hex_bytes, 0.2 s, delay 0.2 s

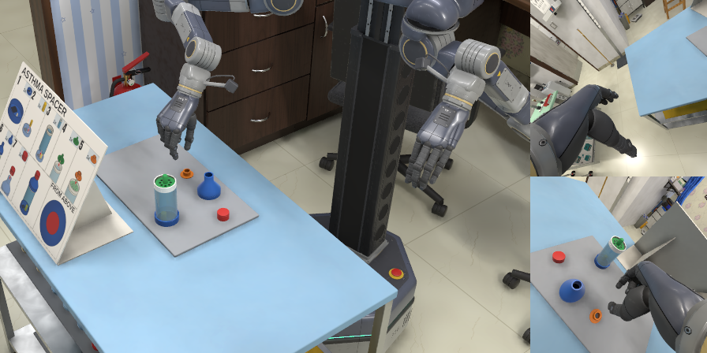R -161 1141 1525, 0 100 -1, -54 -1 -84, 18, tips 15 24 124, 15 70 126, 7 44 73, -10 40 65, -22 39 59. L 364 976 1276, 0 100 0, 61 0 79, 96, tips 15 12 123, 21 -106 124, 4 -106 125, -13 -107 122, -28 -104 102. Base. Camera 1251, 2 62 78, 100 -4 0

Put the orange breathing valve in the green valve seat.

7DD79D8FE80D7F2802D028008008008008008008008008008008008008008008008048007FF800800800000800800800800800800800800800800800800800800800800800800
